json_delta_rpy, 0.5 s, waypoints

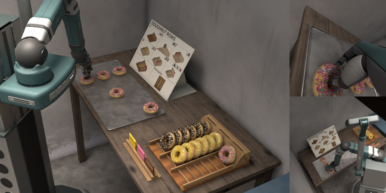R 3 540 806, 7 1 -100, -18 98 0, 15, tips 15 25 125, 15 67 126, 7 43 74. Base. Camera 836 -1047 1903, -25 78 -57, 95 31 1

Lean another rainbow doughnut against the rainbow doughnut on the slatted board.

{"arm": {"position": {"x": 2.2, "y": -0.1, "z": 19.8}, "rotation": {"roll": 0.0, "pitch": 0.0, "yaw": -0.5}, "grip": 0.00, "thumb": {"thumb_x": -0.1, "thumb_y": 6.7, "thumb_z": -1.9}, "index": {"index_x": 0.9, "index_y": -8.6, "index_z": -2.3}, "middle": {"middle_x": 0.0, "middle_y": 0.1, "middle_z": -4.1}}}
